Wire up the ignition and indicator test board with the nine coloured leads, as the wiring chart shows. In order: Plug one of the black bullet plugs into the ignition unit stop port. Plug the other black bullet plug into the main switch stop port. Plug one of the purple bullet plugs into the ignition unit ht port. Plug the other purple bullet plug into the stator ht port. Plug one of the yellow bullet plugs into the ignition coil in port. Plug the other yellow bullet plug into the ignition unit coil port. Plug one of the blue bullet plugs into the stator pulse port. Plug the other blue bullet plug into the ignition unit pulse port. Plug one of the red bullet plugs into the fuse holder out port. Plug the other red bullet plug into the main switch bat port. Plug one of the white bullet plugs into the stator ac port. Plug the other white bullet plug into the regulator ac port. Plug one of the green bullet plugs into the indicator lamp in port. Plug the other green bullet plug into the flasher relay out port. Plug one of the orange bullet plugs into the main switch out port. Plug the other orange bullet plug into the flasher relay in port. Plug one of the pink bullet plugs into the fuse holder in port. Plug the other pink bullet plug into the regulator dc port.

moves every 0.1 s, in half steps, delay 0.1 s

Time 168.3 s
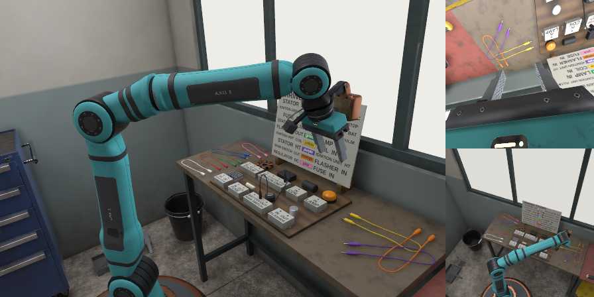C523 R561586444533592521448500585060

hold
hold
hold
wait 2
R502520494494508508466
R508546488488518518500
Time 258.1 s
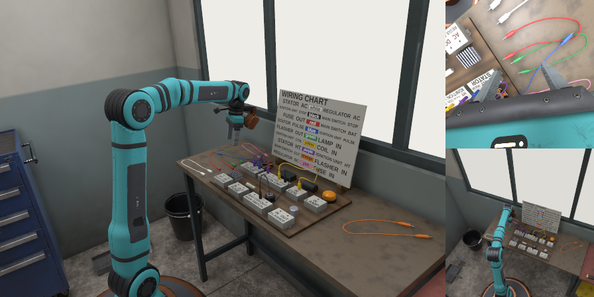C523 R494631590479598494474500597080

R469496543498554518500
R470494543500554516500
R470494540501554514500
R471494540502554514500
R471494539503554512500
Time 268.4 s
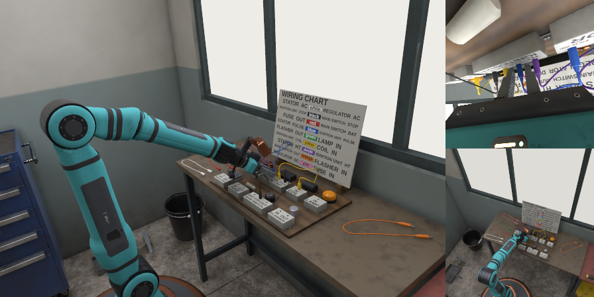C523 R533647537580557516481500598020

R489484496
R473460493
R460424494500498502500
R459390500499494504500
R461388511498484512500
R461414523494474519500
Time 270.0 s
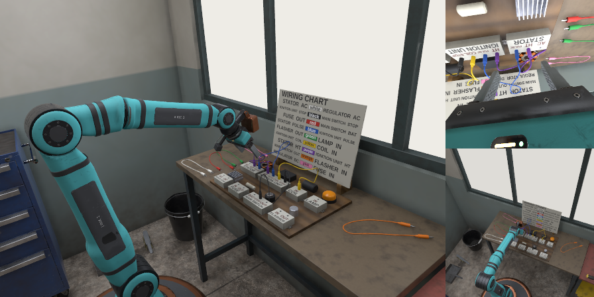C523 R511630552538585536431501572080

R451502545475454523500
R452500542475454520500
R450502543472454520500
R452502542471454518500
R451502543470454517500
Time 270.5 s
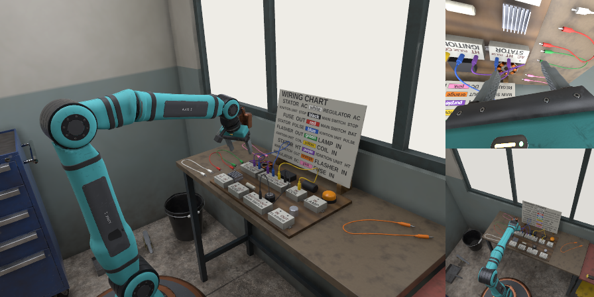C523 R503630560519594530414501551080

R451502543469454515500
R450500544468454513500
R451500544468454511500
R451498544467456509500
R451498542469456506500
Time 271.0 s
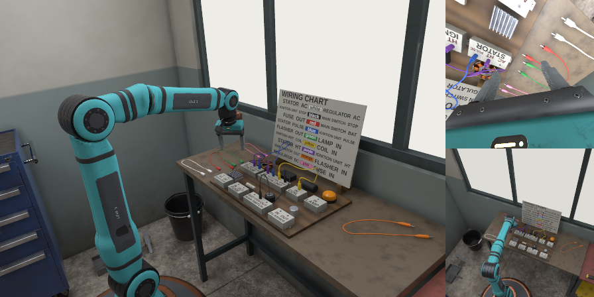C523 R493631569503599512402500520080

R450498543468456505500
R450496542468454503500
R450496543468454501500
R451496544466454499500
R451496545466456497500
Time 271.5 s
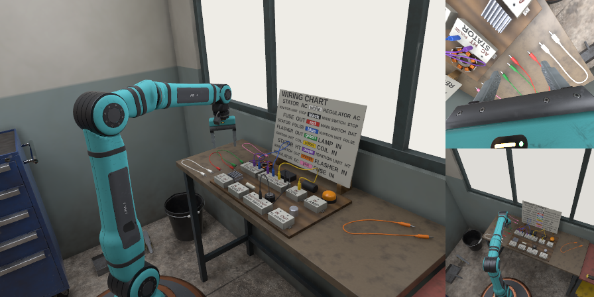C523 R485630577501600494400500494080

R450496544466456495500
R449496543469456491500
R450494543469454490500
R451494543470454488500
R452494543470456488500
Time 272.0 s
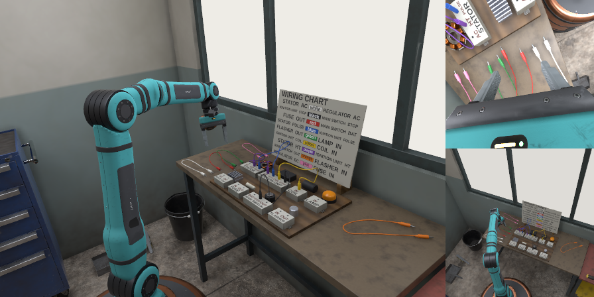C523 R476630585510596474406500465080

R460496536476464490500
R472496522
R485498510493488496500
hold
hold
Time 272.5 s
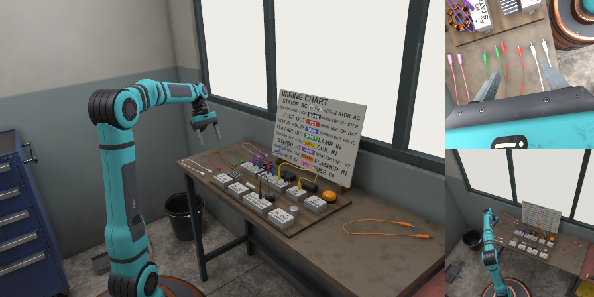C523 R470630591521591465414500448080

hold
hold
hold
hold
R502498497
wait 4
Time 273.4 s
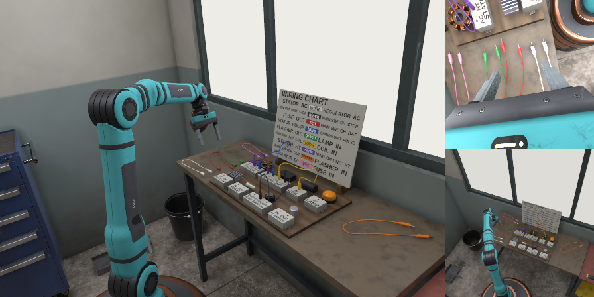C523 R471630590521591465415500448080

R507526485493498496460
R515554472488498493460
R522578460483496490460
R524588454481496488473
R525590452480496487500
R523590453481496488500
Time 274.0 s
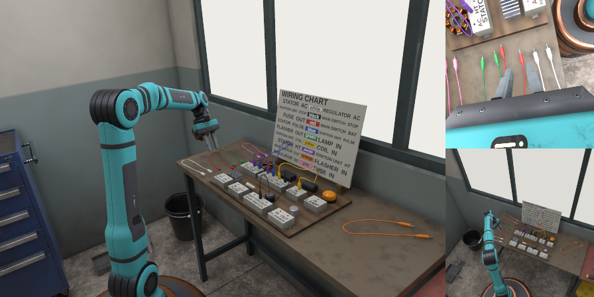C523 R474641585526587458415500447026

R519586462485498490500
R513578473488498492500
R508562484
R503546492
hold
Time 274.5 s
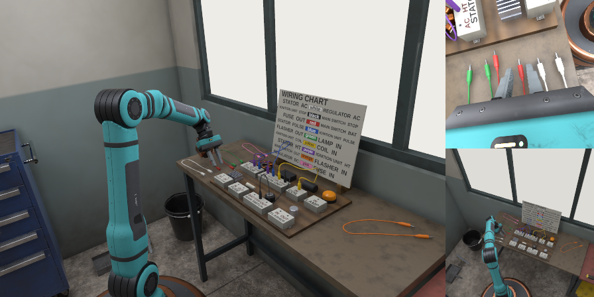C523 R477655580531582451416499446026

hold
hold
R498500499500500500474
hold
hold
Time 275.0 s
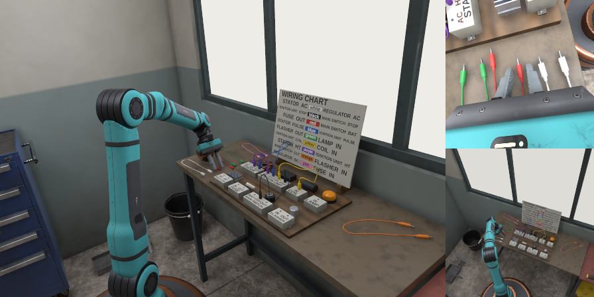C523 R477659579532581451416500445010

hold
R499496497
R498486499
R497474501
R497456505
R496444507
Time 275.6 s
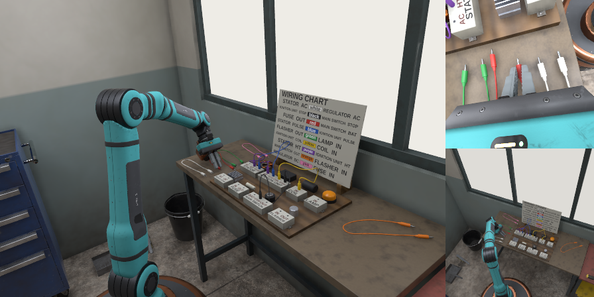C523 R477656579532581451416500445009

R496452507
hold
R497484501
hold
hold
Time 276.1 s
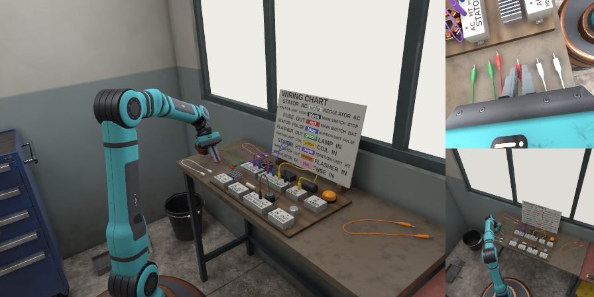C523 R476650581532581451416499445009

hold
R506462494508504503500
R511426490514508507500
R519386486523514512500
R520364484525516516500
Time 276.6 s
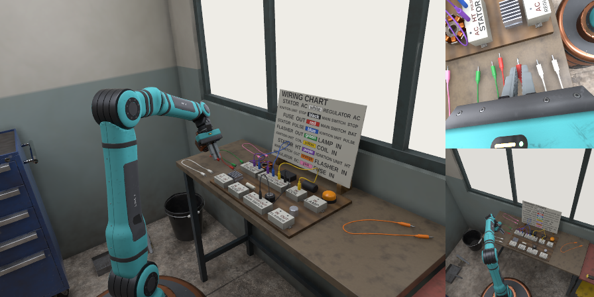C523 R477645580529583453415500447009

R524352484527518517500
R523346483529518517500
R526342482531518515500
R525342482531518514500
R524342483531518513500
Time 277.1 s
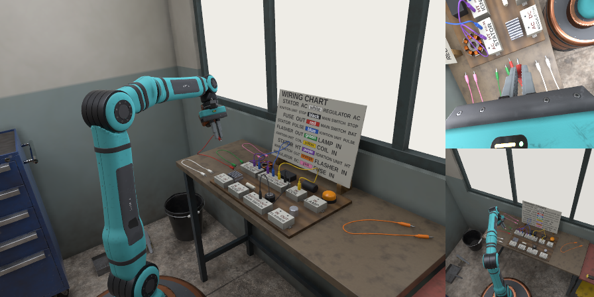C523 R481618577515593467410500457009

R524340482532518512500
R524340484532518512500
R524340484530518510500
R525340484531518509500
R527340484533518509500
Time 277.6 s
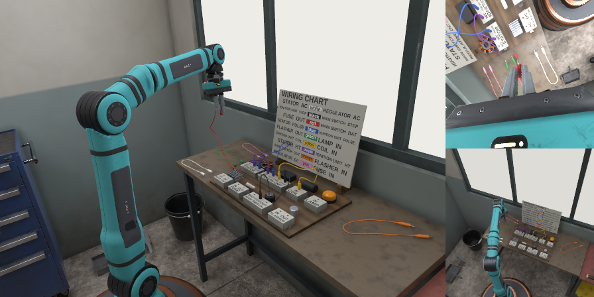C523 R487585574504599488405500469009

R523340487533518509500
R519340493535520508500
R499346510539522509500
R478356532543524509500
R446384560545524508500
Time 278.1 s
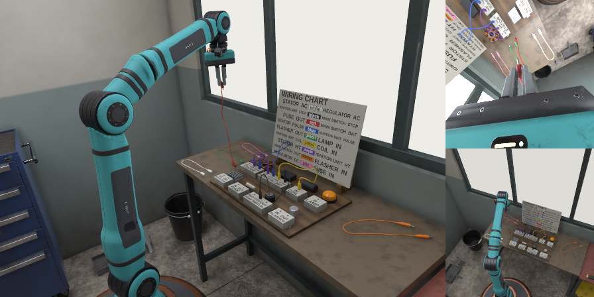C523 R490559574499600508402500480009

R417414584546524506500
R395452604544522505500
R384484611544522503500
R384522610546522502500
R394556600546524503500
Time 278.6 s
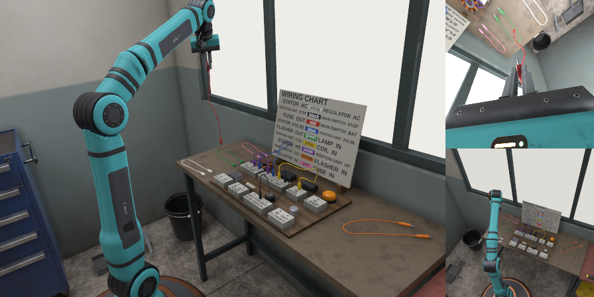C523 R474546590499594535400501495009

R416590571548524502500
R444616538546524500500
R478630493544524497500
R505632454540524496500
R529622421534524495500
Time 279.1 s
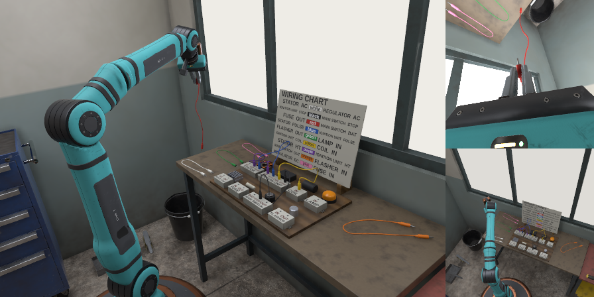C523 R462564600506580560401500510009

R544610398530524494500
R553594383523522494500
R559584374521522494500
R563576369519522494500
R566576368517522494500
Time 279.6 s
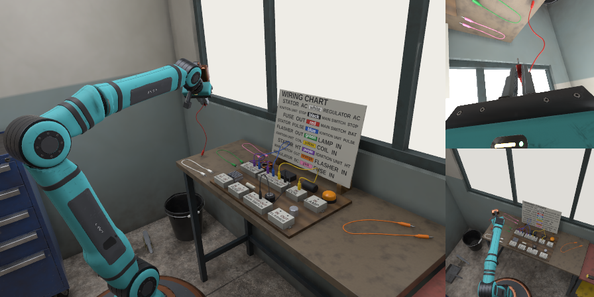C523 R471582581517567572403499524009

R565576367513522495500
R566580368511522495500
R566582370507520496500
R565586371505520496500
R565588373503520497500
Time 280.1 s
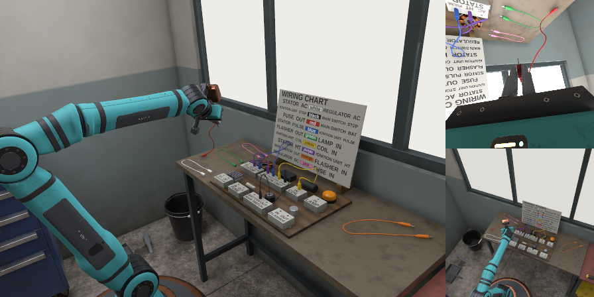C523 R483597557529559575407499536009

R566592374501522497500
R566594374499522498500
R564596376498522501500
R562598378498520501500
R561604384498520501500
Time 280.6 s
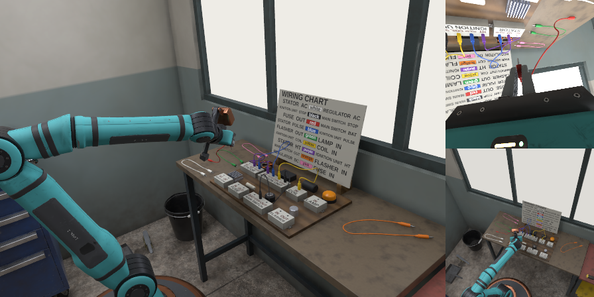C523 R496615532540558571413499549009

R550610405497516499500
R535614430497512499500
R520606457
R509590477
R503560491
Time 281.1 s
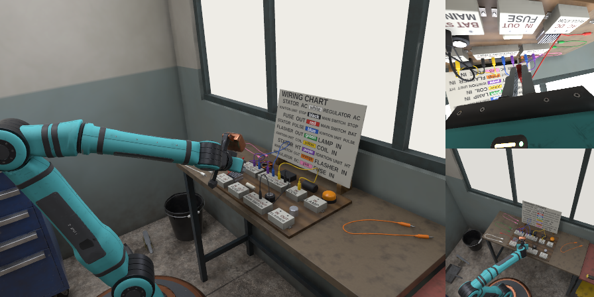C523 R503635519545558568417500555009

hold
hold
hold
hold
hold
R496510493502502499500
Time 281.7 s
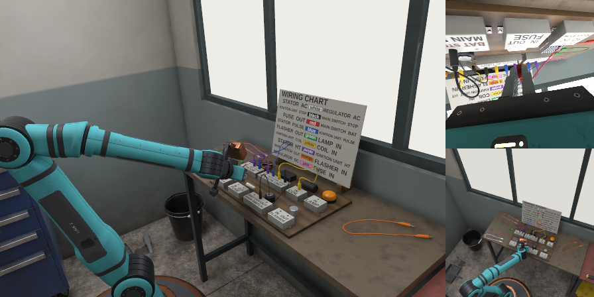C523 R503639519545559567417500555009

R493522490
R493528490503500498500
R497528492502500499500
R499526496
R501526497
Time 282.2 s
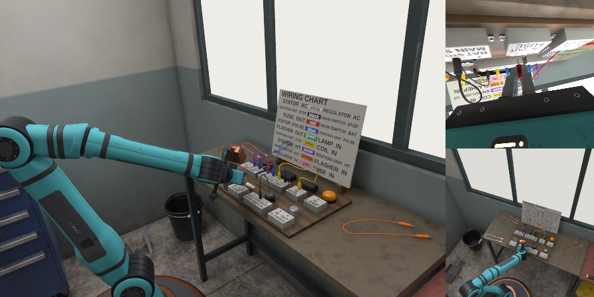C523 R503642518546558568417500556009

R499526498
R499526498
R499526498
R499524498
R499520498
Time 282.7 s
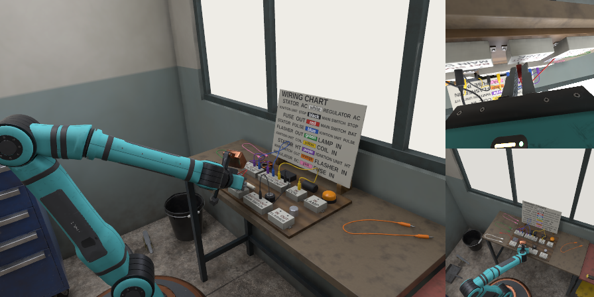C523 R503647518546556568417500556009

hold
R499504498
R499498498
R499496498
hold
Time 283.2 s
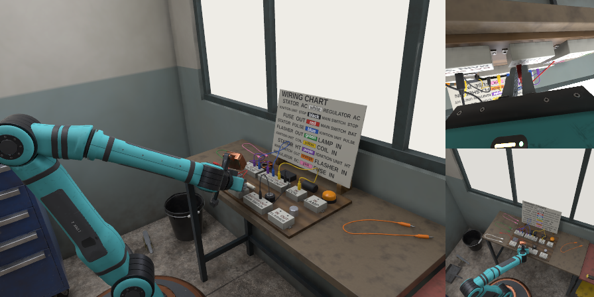C523 R503648518546557568417500556009

hold
hold
hold
hold
R499496498500500500511
hold
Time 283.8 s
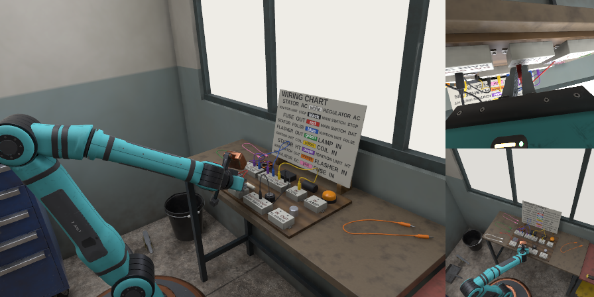C523 R503648518546558568417500556017

hold
hold
R493486490
R486462476
R479430473498500501500
R478400481492500506500
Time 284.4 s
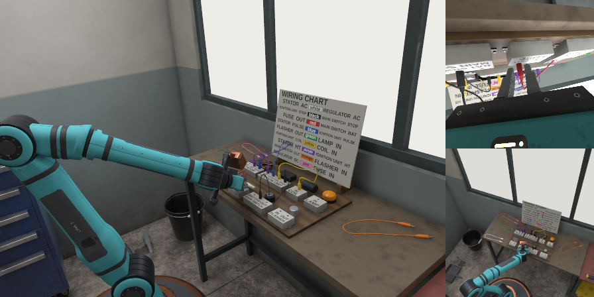C523 R502645517546558568417500556020

R478402503482500512500
R481426522470502520500
R482460538463504527540
R482482546460508529540
R483494550458510531540
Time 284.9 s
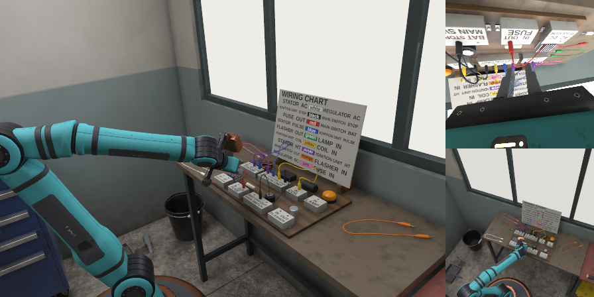C523 R498632519539571558417500556043

R482498551457512529526
R481500553458516530500
R480500554461518531500
R480500556461522532500
R478500556464524532500
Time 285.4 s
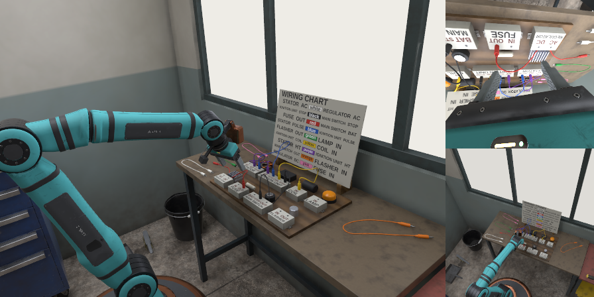C523 R495632528528589536422500563080

R478500558466526531500
R479498557469530531500
R478498558473532532500
R477496556474536533500
R478496555477538533500
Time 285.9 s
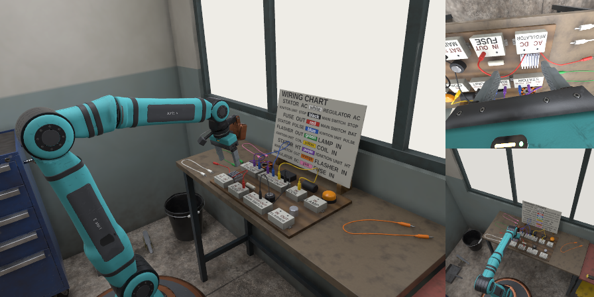C523 R491632539513598511434500575080

R478496554479540532500
R479496554483542530500
R478496553486542529500
R478496552487544527500
R480496550489546526500
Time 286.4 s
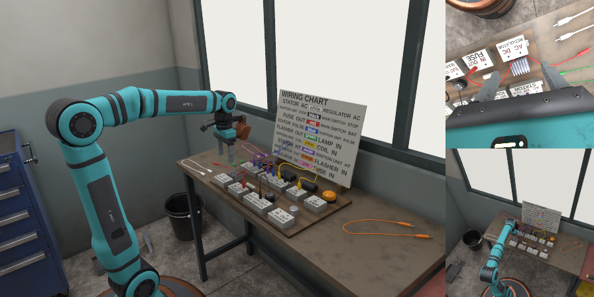C523 R487631550492600497458500591080

R479496550492548525500
R481496548494548523500
R480494546496550522500
R480494545498550520500
R481494544501552518500
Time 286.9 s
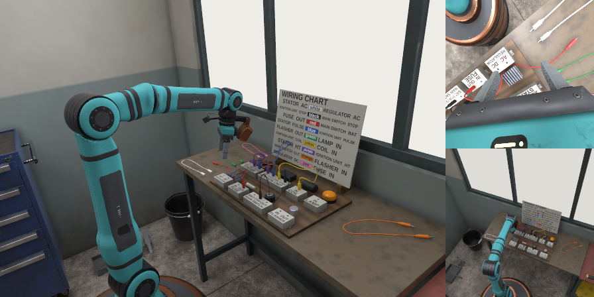C523 R483631559476597497488500599080

R482494543503552516500
R481496542502552514500
R482496541503552514500
R483496540503552512500
R483496538504554509500
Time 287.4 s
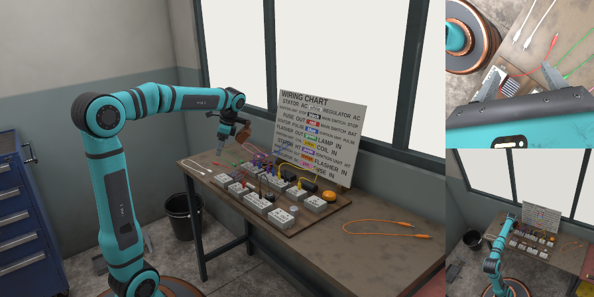C523 R480631567467594507521500598080

R483494537504554509500
R483494537504554507500
R483494537505554507500
R484496535503554505500
R484496535503554505500
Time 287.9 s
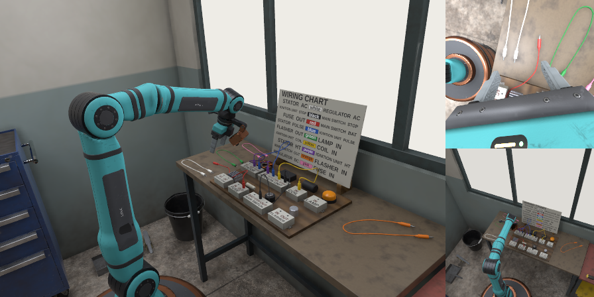C523 R477630575467592521554500584080

R484496533502554503500
R483496534504554502500
R485496530503554500500
R485496530503554500500
R486496530502552501500
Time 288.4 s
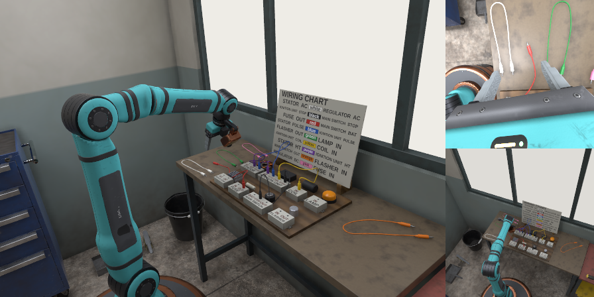C523 R475630581475591533579500561080

R487496525502544501500
hold
hold
hold
hold
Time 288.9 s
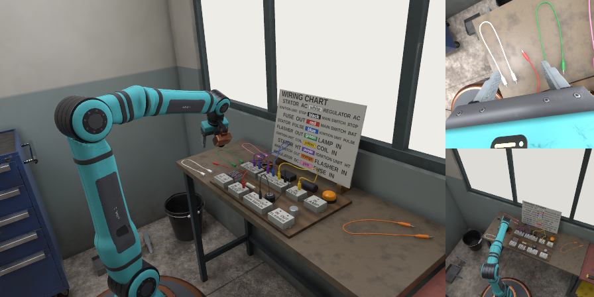C523 R473630585482591538591500542080

hold
hold
R499526513505496502460
R500554524513492506460
R499580535516490507460
R499592539520488509476
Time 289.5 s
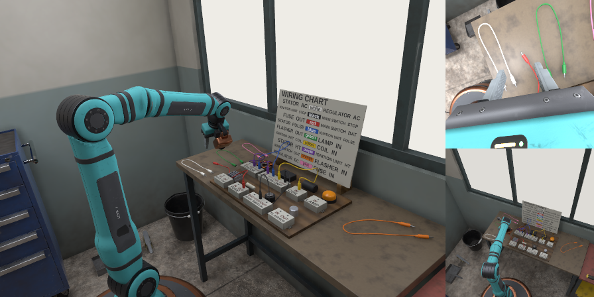C523 R473636588479589541590500544039

R499592539520488510500
R499592538518488509500
R498584529514490507500
R499576518511494506500
R500558509
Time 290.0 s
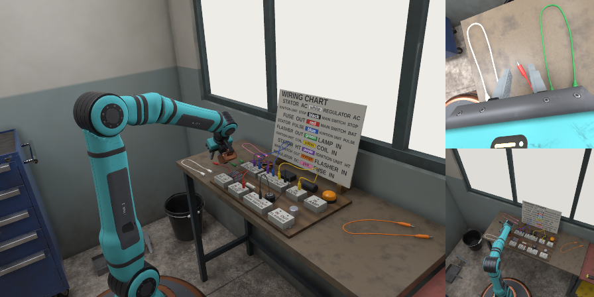C523 R473651594472583548587500550033

R498544503
hold
R498512499501500498500
hold
R498500499500500500467
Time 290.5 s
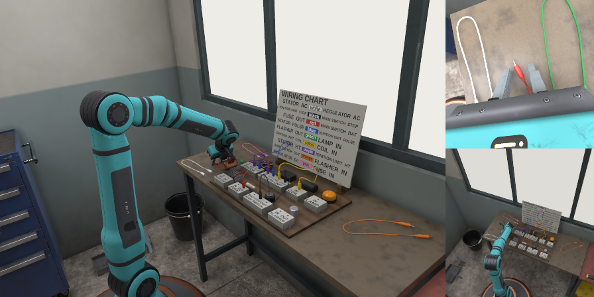C523 R473658595471582550586500551033

R498498499500500500500
hold
hold
R498496499
R499486497
R500474496
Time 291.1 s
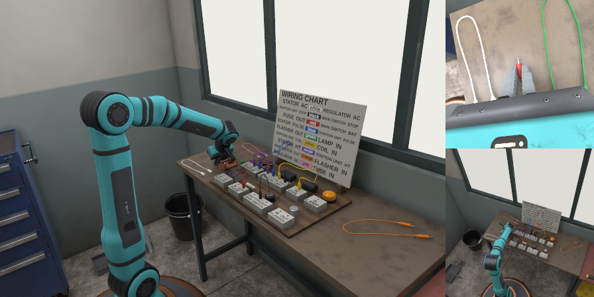C523 R473658595471582550586500551009

R502456492
R503444490
R503450490
hold
hold
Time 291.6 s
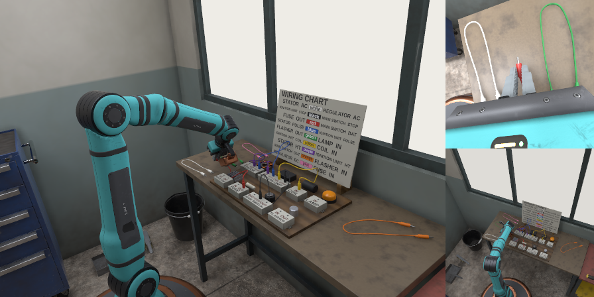C523 R473652594471582550586500551009

hold
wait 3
R497498501
hold
hold
R498462499500498500500
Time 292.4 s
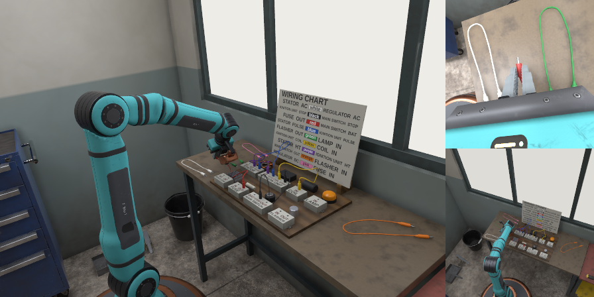C523 R473650594471582550586500551009

R500430496500496500500
R507412481500482500500
R513418466498468499500
R519438453498454499500
R523456448497448498500
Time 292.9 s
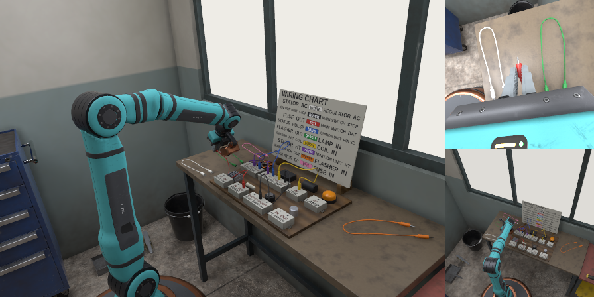C523 R475638590465582545579500561009

R526470444497446498500
R525480442496444496500
R527484439494444494500
R526486438494444492500
R527488435495446489500
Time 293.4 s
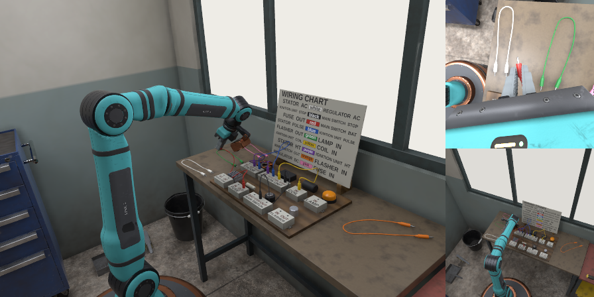C523 R480634581455584531556500583009

R528488435494446487500
R529490435494448485500
R529490434494448483500
R530490431495448481500
R529488429495450476500
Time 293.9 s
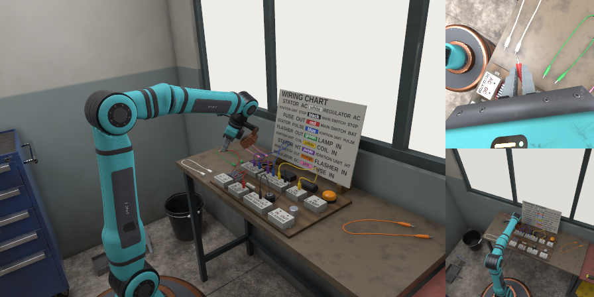C523 R486632568456589511522499598009

R529488428496452474500
R529488427498454472500
R531488427499454468500
R532488425501456466500
R530488425503458462500
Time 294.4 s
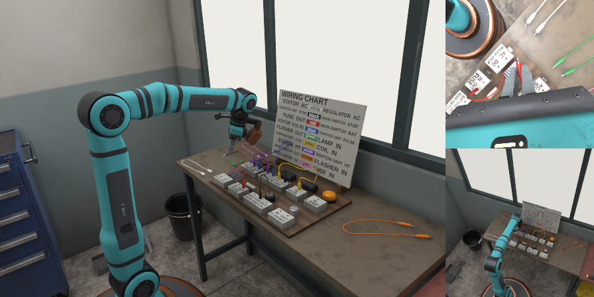C523 R491630556469595499494499600009

R531488424505460460500
R531486426508464459500
R531486425510466457500
R531486425513470456500
R528486425515472454500
